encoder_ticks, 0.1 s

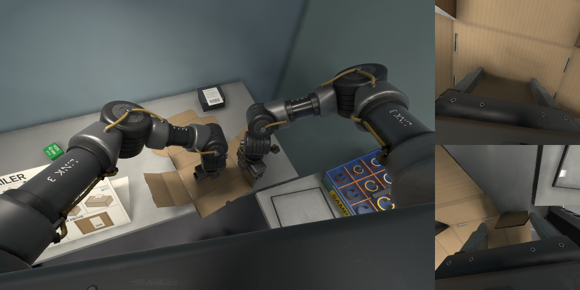R joints 74 24 -113 105 -65 -21 57, 414 -175 66, 0 0 -100, -93 -37 0, 91. L joints 69 -12 -120 72 -63 -23 17, 452 -24 17, 20 7 -98, 34 -94 0, 100. Torso joints 895. Base. Head -9 57. Camera 116 -11 757, 54 -8 -84, -15 -99 0
2890,2318,762,3238,1312,1804,2701,91,2837,1913,680,2862,1329,1784,2238,100,895,0,0,2048,1951,2700

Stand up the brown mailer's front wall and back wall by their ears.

2907,2309,773,3222,1301,1831,2698,90,2828,1912,673,2848,1342,1786,2224,100,894,0,0,2048,1950,2700
